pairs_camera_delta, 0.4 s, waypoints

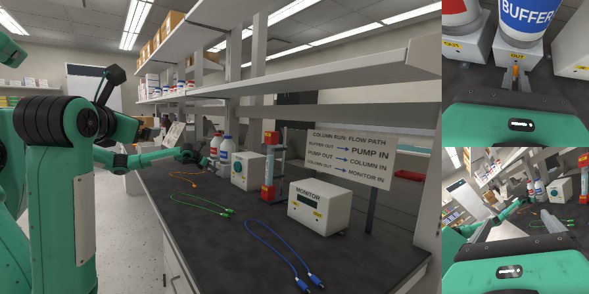R -210 -56 485, 5 -10 99, 94 34 -1, 110. L -38 130 1207, 70 51 50, 49 16 -86, 13. Base. Camera 1293, 2 -98 -18

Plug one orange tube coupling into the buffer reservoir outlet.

R: position x=-1 y=+0 z=+0 rotation rx=+0.0 ry=+0.0 rz=-0.1 | L: position x=+15 y=-1 z=+9 grip=-12 | base forward=+0 left=+0 turn_left=+0.0
